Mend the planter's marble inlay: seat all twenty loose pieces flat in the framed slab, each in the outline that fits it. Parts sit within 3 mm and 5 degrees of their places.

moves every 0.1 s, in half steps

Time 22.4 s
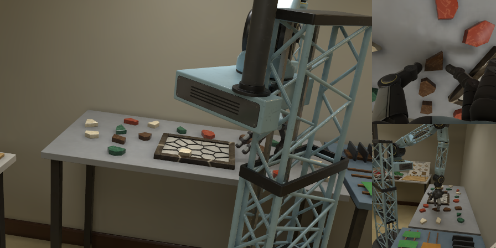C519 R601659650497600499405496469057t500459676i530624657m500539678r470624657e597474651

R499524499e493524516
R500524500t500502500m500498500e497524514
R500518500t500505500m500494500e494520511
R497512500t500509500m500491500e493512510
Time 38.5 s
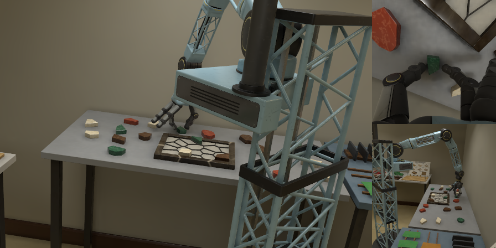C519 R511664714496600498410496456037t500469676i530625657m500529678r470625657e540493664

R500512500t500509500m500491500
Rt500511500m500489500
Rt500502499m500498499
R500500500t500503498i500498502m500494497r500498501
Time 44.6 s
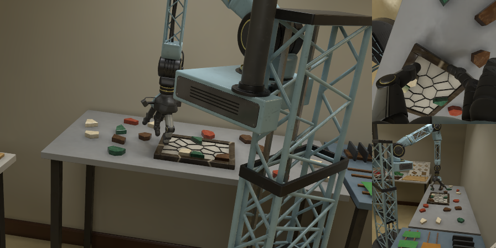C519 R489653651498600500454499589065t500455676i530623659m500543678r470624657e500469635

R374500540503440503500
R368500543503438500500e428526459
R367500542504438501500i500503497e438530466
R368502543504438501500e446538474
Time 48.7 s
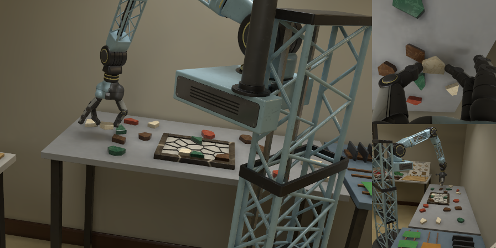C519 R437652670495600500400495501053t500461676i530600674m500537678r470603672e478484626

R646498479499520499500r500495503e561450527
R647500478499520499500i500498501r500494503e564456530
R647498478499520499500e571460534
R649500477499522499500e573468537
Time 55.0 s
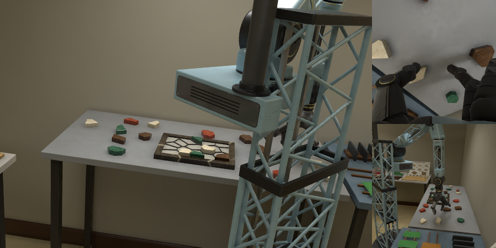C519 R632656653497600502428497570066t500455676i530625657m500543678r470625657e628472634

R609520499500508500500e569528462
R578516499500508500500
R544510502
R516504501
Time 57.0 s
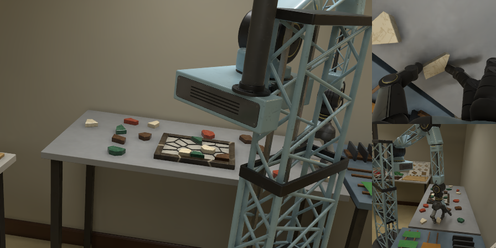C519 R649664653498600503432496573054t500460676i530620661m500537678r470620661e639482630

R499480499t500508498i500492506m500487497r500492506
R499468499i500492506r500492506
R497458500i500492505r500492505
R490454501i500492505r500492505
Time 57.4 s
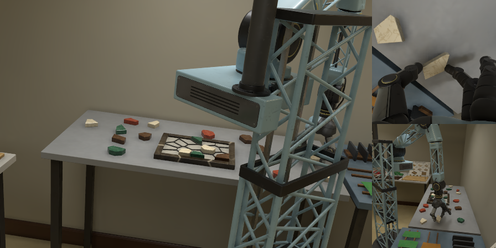C519 R649659653498600503432496573053t500460676i530610668m500536678r470611668e638476628

R475460506499504501500i500492505r500492505
R439470512499510501500i500492505r500492505
R405480518500514500500i500492505r500492504
R377490521500518500500
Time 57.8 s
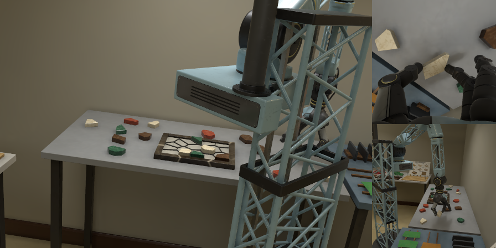C519 R640652655498600503436496577053t500460676i530602673m500536678r470602673e629469631

R367496522500520500500
R364500525500520500500i500499500m500488498r500496502
R361500525500520500500
R360500523499520501500
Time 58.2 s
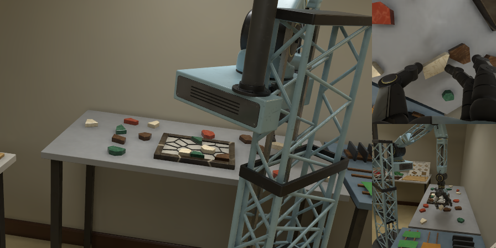C519 R609652660499600503449497586053t500460676i530598675m500536678r470596676e607468643

R363498523499520501500i500498500
R363498523500520503500
R363500523501520501500i500497501
R364500522500520500500
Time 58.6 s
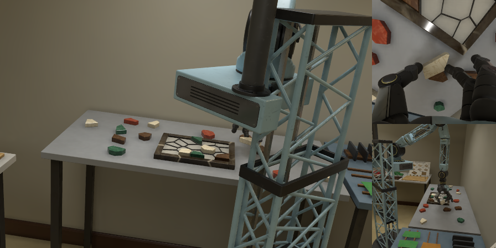C519 R584652665498600503461497592053t500460676i530596676m500536678r470595677e582467651

R367500522500520500500
R370500522501518501500
R375500522501518501500
R375502522501518501500
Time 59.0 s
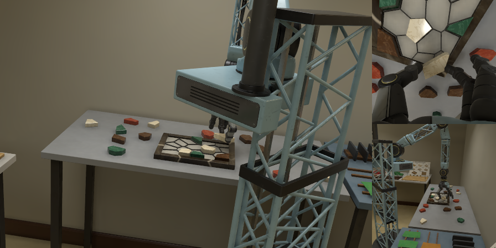C519 R554652670499600504476496597053t500460676i530594676m500536678r470595677e556468654

R373504522500520500500
R377506521500518500500
R383506521501516501500
R408506515501514501500
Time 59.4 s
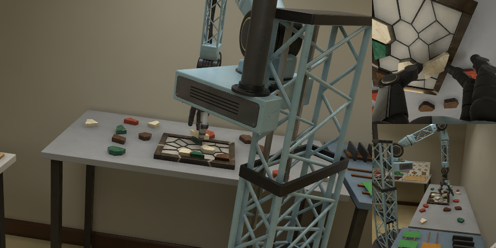C519 R528653674500600504490496599053t500460676i530594676m500536678r470595677e530470651

R442504510
R473502504500504500500
R492500503
hold
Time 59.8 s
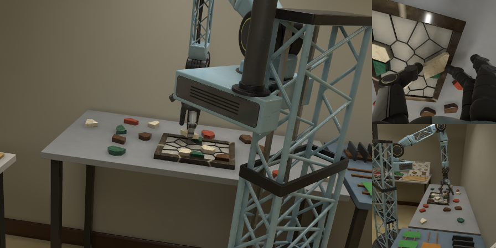C519 R520654676500600504494496600053t500460676i530594676m500536678r470595677e521472648

hold
hold
R501504501500502500500
R501510504
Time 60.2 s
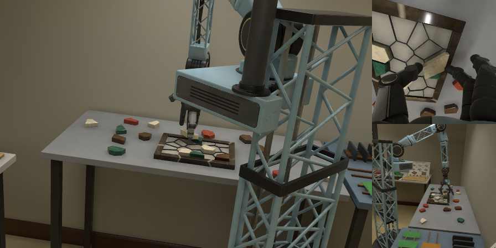C519 R520655676500600504495496600053t500460676i530594676m500536678r470595677e521472649

R501518504
R501520501499500499500
R501518499
R497514500t500506499m500491498
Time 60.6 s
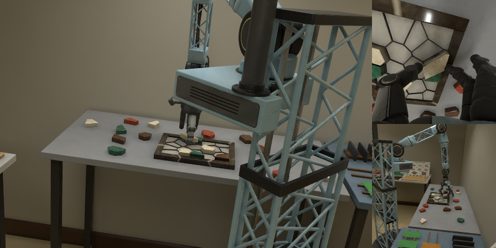C519 R520659676501600503495497600053t500460676i530594676m500537678r470595677e520476651

R500510500t500502500m500497500
R500506500t500499500m500501500
hold
R500502500t500499500
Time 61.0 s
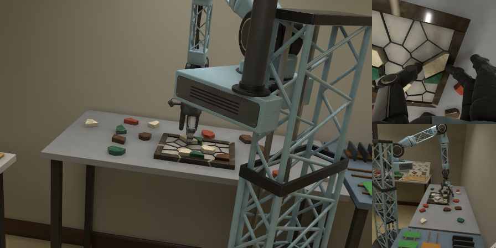C519 R520660677501600503495497600056t500459676i530594676m500538678r470595677e520477651

Rt500499500m500501500
Rt500497500m500502500
Rm500503500
Rt500498500i500502499r500502499
R500498500i500515492r500516491
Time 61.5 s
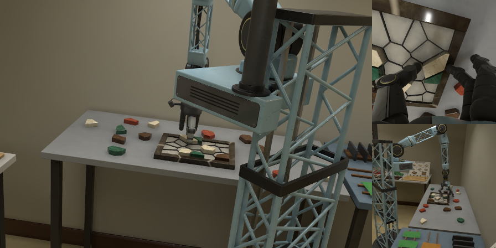C519 R520660677501600503495497600060t500457676i530594676m500540678r470595677e520477651

R500494500i500520489r500517491
R500488500i500520488r500516490
R501480499i500516488r500516489
R497476500t500499500i500511491m500502500r500513490
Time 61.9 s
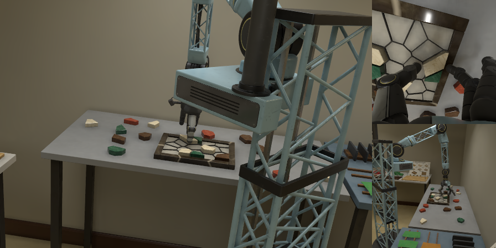C519 R520659677501600503495497600061t500457676i530614665m500541678r470612667e520475650

R491474506500496500500t500495500i500508494m500505500r500510492
R479478515500488500500t500492500m500509500
R453484535500472500500t500492500r500504497
R426488553499454501500
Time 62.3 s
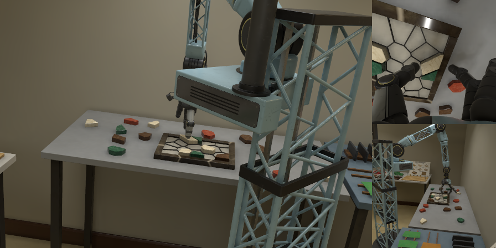C519 R517654679500600503489497599071t500452676i530625657m500547678r470622660e517473647

R405494569500442500500r500502498
R395498576500438500500
R392500579500436500500
R392500579501434501500
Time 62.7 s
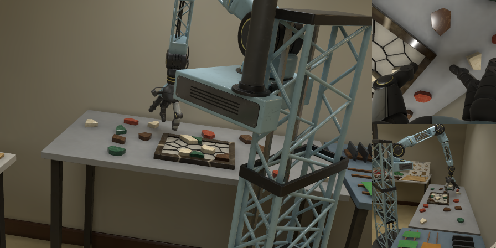C519 R495653695499600502444498583078t500448676i530624657m500550678r470625657e507479646

R394504577501434501500
R394508577501436501500
R392512579501436501500e477570517
R394518577501436501500
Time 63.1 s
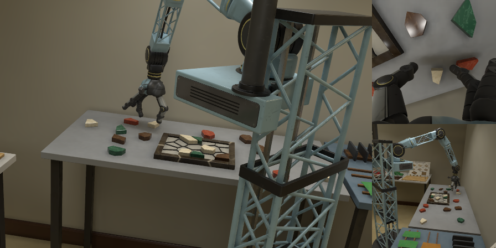C519 R472654712498600500412498548078t500448676i530624657m500550678r470625657e501491649

R401520573501440501500
R413520563503448503500
R440516545503464503500
R467512524503480503500
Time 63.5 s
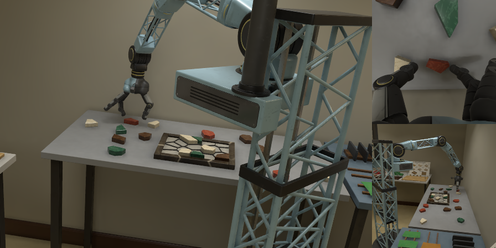C519 R456658724497600499401497515078t500448676i530624657m500550678r470625657e499509653

R487506510
hold
hold
hold
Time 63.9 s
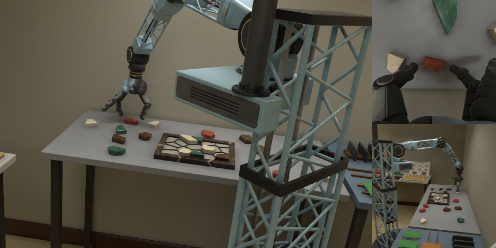C519 R453659726497600500400497509078t500448676i530624657m500550678r470625657e499511653

R500506500
R499514501
R499522501
R500524500t500502500m500498500
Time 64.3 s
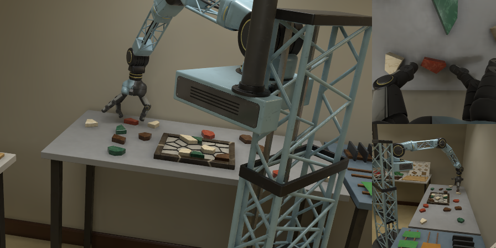C519 R453662726496600500401496509078t500448676i530624657m500550678r470625657e498513654

R501518501t500505500m500495500
R501512501t500509500m500491500
Rt500511500m500489500
Rt500503500m500499500
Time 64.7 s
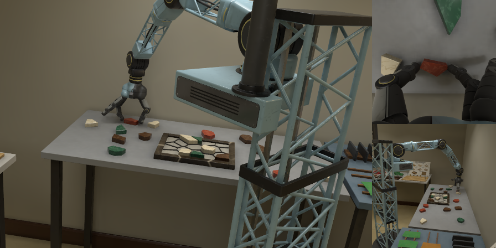C519 R453665726496600500401496510067t500454676i530624657m500544678r470625657e498515654

Rt500502500i500499501m500495499r500498502
Rt500504499i500496504m500490498r500493506
Rt500506499i500491507m500487498
R500490500i500491507r500492506
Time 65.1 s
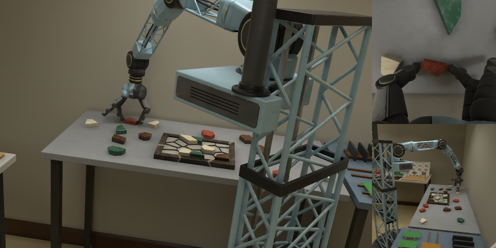C519 R453665726496600500401496510067t500454676i530622659m500544678r470621660e498515654

R500478500t500509499i500492506m500487498r500492506
R500464500i500492506r500492506
R501458499i500492505r500492505
R506454492i500492505m500487498r500492505
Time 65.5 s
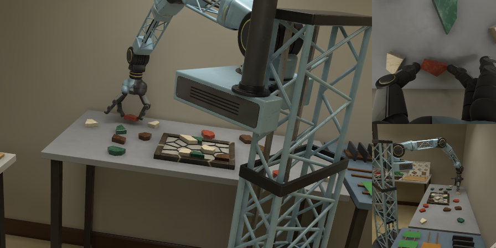C519 R453659726496600501401496509066t500454676i530610668m500543678r470611668e499510653

R516458479500502500500i500492505r500492505
R536468456500504500500i500492505r500492505
R558480431499508499500i500493504r500492504
R574490413499508499500
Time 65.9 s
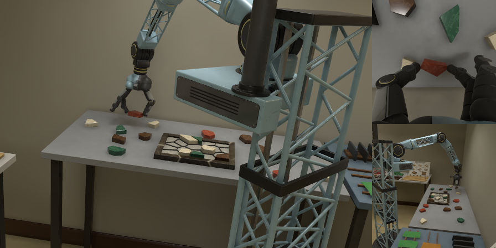C519 R460652718496600501401496512066t500454676i530601674m500543678r470601674e501496651

R580494404499510499500
R584500400497510500500i500498501r500496502
R584500400497510500500
R584502400499510499500
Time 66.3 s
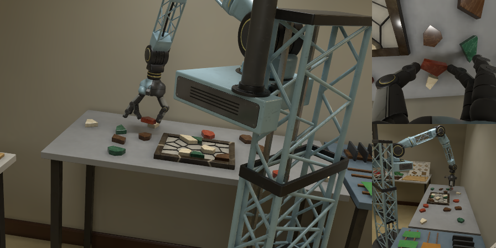C519 R477652697496600501402496519066t500454676i530598675m500543678r470596676e507481647

R582502399499510499500
R582506399499510499500
R582506401499508499500
R577508410497508500500
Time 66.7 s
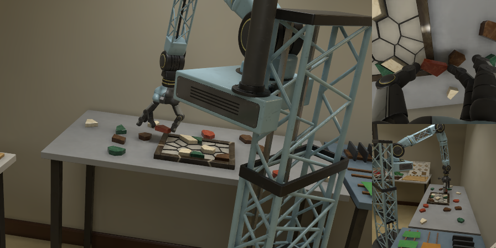C519 R494653676496600502404496526066t500454676i530598675m500543678r470595677e513473645

R567508420497508500500
R547506445499506499500
R526504469
R509502486
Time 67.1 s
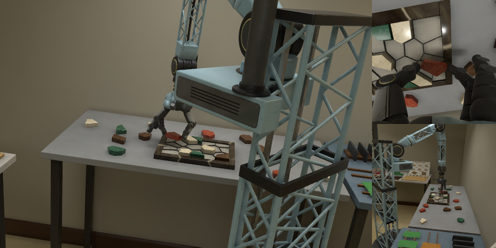C519 R504654664496600501405496530066t500454676i530598675m500543678r470595677e518470646

hold
hold
hold
R499506501
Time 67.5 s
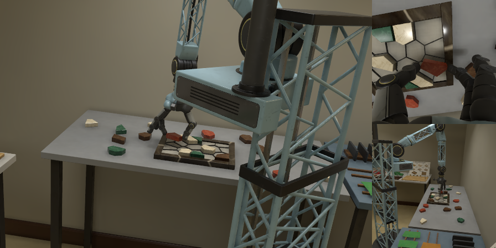C519 R505654663497600501405497530066t500454676i530598675m500543678r470595677e517471646

R500512503499502499500
R500518503
R499520501
R500518500501500501500
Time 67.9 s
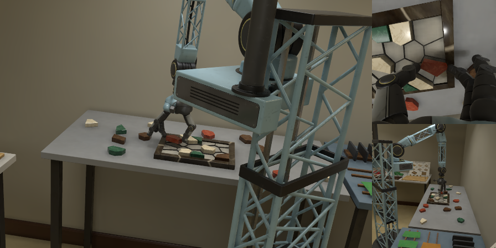C519 R504658664497600500405497531066t500454676i530598675m500543678r470595677e516474648

R501514499t500506499m500490499
R501510499t500502500m500497500
R500506500t500499500m500501500
R500504500
